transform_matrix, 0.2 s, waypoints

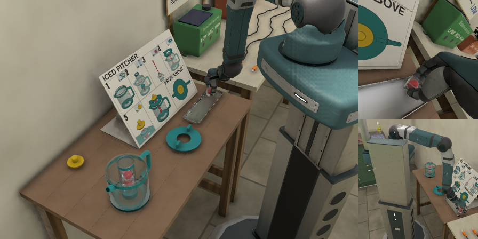R 9 -525 31, 7 -11 -99, -25 -96 9, 25, tips 15 28 124, 21 68 125, 4 67 125. Base. Camera 679 581 974, -32 -68 -65, -90 43 0
matrix: 0.966 -0.248 0.073 0.009 -0.239 -0.965 -0.110 -0.525 0.098 0.089 -0.991 0.031; gripper: 0.025; thumb: 0.015 0.028 0.124; index: 0.021 0.068 0.125; middle: 0.004 0.067 0.125
base: 0.000 0.000 0.000

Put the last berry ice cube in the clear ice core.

matrix: 0.966 -0.249 0.076 0.028 -0.241 -0.965 -0.103 -0.512 0.099 0.082 -0.992 0.056; gripper: 0.010; thumb: 0.016 0.041 0.121; index: 0.020 0.059 0.123; middle: 0.004 0.062 0.124
